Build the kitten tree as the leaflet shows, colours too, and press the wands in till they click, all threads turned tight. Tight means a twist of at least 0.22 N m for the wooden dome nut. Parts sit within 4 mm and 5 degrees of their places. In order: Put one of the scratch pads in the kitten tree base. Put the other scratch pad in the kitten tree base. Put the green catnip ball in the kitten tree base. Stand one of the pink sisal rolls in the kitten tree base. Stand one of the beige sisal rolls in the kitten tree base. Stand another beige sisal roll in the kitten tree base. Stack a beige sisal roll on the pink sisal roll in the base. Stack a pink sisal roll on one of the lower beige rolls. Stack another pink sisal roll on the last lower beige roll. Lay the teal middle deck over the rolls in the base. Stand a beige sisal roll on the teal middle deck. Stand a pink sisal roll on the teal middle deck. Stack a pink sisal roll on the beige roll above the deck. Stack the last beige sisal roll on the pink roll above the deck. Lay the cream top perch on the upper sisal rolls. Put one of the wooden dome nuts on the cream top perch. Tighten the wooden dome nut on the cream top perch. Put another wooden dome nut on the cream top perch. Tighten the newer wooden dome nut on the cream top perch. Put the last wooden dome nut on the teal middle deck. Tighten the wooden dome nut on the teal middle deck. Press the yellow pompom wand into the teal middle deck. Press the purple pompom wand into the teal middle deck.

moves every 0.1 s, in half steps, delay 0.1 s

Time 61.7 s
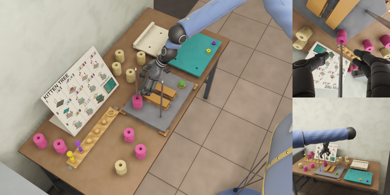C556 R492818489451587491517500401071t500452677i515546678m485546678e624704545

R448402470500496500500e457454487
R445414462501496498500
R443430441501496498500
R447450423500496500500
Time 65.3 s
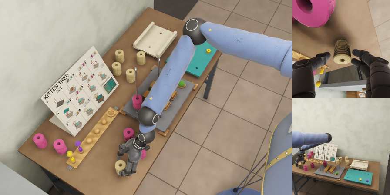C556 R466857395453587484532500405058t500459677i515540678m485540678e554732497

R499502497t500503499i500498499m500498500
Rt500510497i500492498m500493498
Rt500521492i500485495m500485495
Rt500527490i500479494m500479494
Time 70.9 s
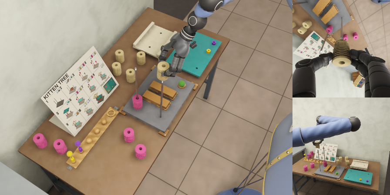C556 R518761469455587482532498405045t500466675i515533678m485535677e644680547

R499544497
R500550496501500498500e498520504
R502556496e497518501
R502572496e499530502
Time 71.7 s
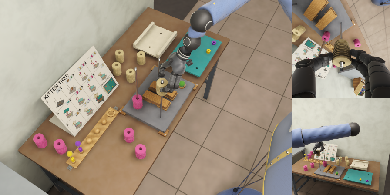C556 R518792469456588482532497405045t500466675i515533678m485535677e640692547

R502598496e495546502
R502600496
R502602496
R501598498
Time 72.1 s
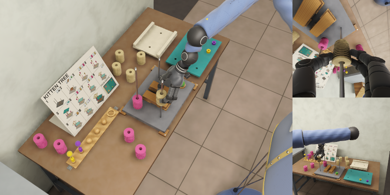C556 R518815469456588482532497405045t500466675i515533678m485535677e637702547

R501600498e487550494
R501598498e484546493
R501594498e484544493
R502578496
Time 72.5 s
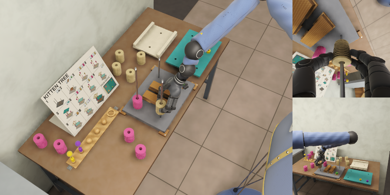C556 R518838469456588482532496405045t500466675i515533678m485535677e633712546

R501560498t500520494i500483495m500482495
R501542498t500507499i500494499m500494499
R502526496t500499500i500501500m500501500
R502510496t500498500i500502500m500502500
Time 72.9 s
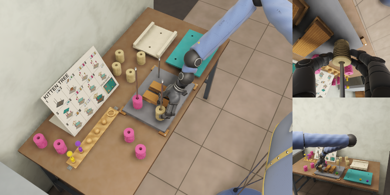C556 R518851469456588482532496405047t500465676i515534678m485535678e630720545

R501502498t500497500i500503500m500503500
Rt500497500i500504500m500504500
Rt500491500i500510500m500508500
Rt500493500i500508500m500506500
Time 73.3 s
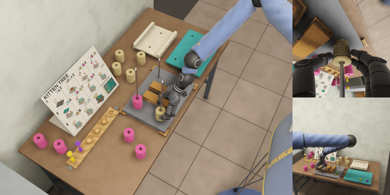C556 R518852469456588482532497405054t500461676i515537678m485539678e630721544

hold
hold
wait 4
R500496500
hold
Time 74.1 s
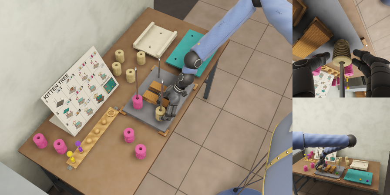C556 R518852469456588482532497405066t500455676i515544678m485544678e630721544

hold
hold
R509482500
R518464504t500497500i500502500m500503500
R529446509e543468513
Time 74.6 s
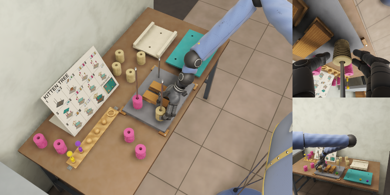C556 R518851469456588482532497405066t500455676i515544678m485544678e631720545

R535430514
R534422531
R528422550
R515434573500502500500
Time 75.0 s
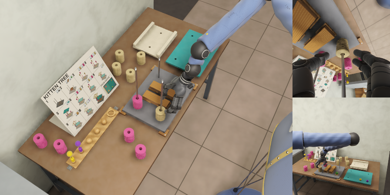C556 R525837474455588482532497405070t500453676i515546678m485546678e643713547

R499450588500504500500t500499501e557468506
R485462594501506498500
R474470596501508498500
R464472593502510501500
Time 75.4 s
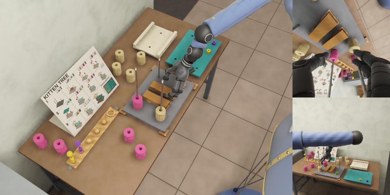C556 R526826492455588483529497404072t500452677i515546678m485546678e655706549

R461476590502510501500
R453476588502512501500
R448478589502512501500e476490500
R447482586504512502500e470488499
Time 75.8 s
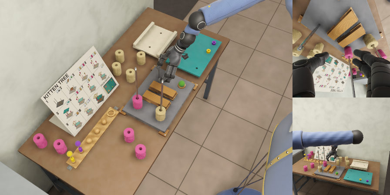C556 R517821513453588487521497402072t500452677i515546678m485546678e655704549

R446484585504514502500
R451492588502514501500
R458500591502512501500
R470512594504512502500
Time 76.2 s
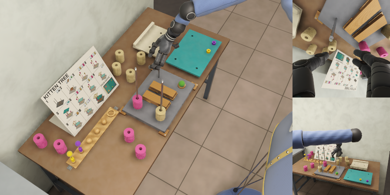C556 R505819533452587492512497401072t500452677i515546678m485546678e648703548

R482520593503512503500
R493530592503512503500e481512498
R502542591504512502500
R506550588504512502500
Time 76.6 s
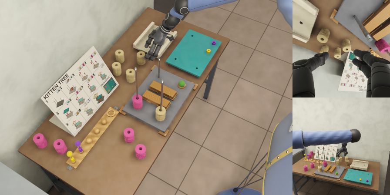C556 R500823552451587496505498400072t500452677i515546678m485546678e643705548

R507560580502510501500
R501564564
R496562547
R493546525
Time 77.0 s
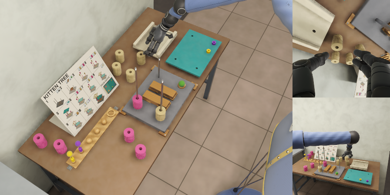C556 R500837572451587500498498400072t500452677i515546678m485546678e638711547

R494526508
R496512498
R499504497
R499500497
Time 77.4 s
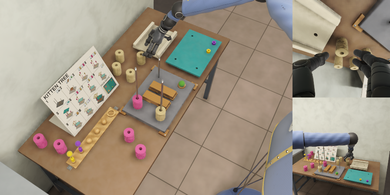C556 R499845577450587500498499400072t500452677i515546678m485546678e634715546

R498500499
hold
hold
hold
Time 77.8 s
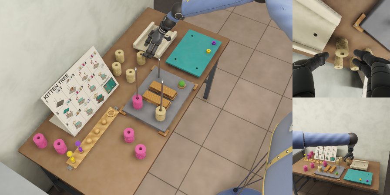C556 R498845577450587501498499400072t500452677i515546678m485546678e633716546

hold
hold
R502494496
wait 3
R493510497
R485526495e465520490
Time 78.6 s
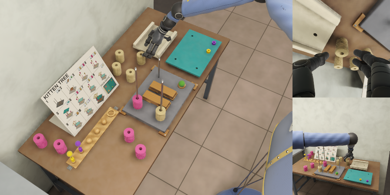C556 R498845577450587501498499400072t500452677i515546678m485546678e633715546

R478540494e453526487
R475546497t500504500i500496501m500496501
R477538498t500512500i500488501m500488501
R483526499t500512500i500488500m500488500
